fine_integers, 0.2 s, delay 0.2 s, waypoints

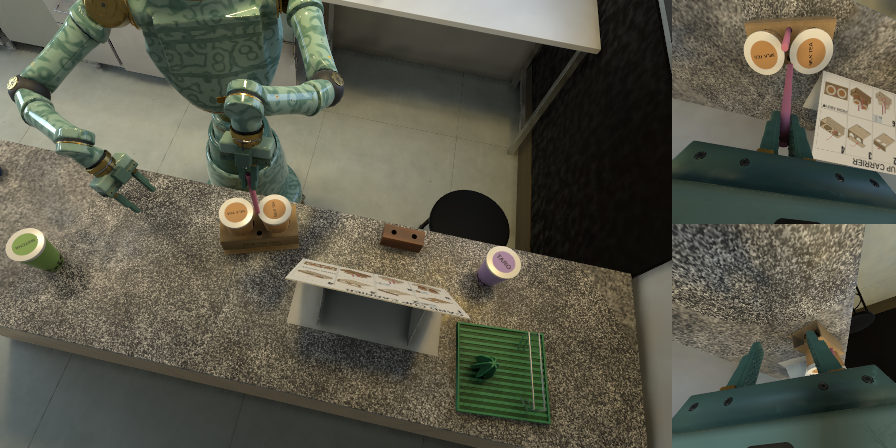R 485 -244 1017, 30 44 -85, -82 57 0, 61. L 579 51 1174, 34 -12 -93, 33 94 0, 12. Base. Camera 1121 108 2052, -42 13 -90, 19 98 5
48485,-24359,101723,-12198,23239,3512,6050,57949,5068,117375,4634,27397,-817,1226,0,0,0

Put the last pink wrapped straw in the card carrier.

48452,-24409,101780,-12243,23224,3503,5989,58931,4882,116375,4626,27394,-814,816,-6,-5,-5
